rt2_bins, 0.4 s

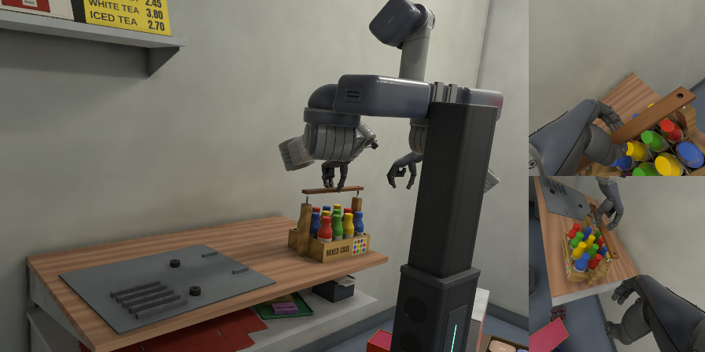R 373 -530 246, 0 0 -100, 74 67 0, 38, tips 15 21 124, 24 73 125, 7 73 125, -9 40 66, -21 39 60. L 458 -242 239, 0 0 -100, -100 1 0, 23, tips 15 -26 124, 24 -64 125, 6 -64 125, -10 -42 56, -22 -42 51. Base. Camera -626 956 564, 77 -61 -19, -61 -79 8

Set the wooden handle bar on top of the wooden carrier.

0 128 128 128 128 128 128 154 128 128 128 128 128 128 128 128 128 128 128 128 128 128 128 127 128 125 124 131 128 234 128 128 128 128 128 128 128 128 128 128 128 128 128 128 128 128 128 128
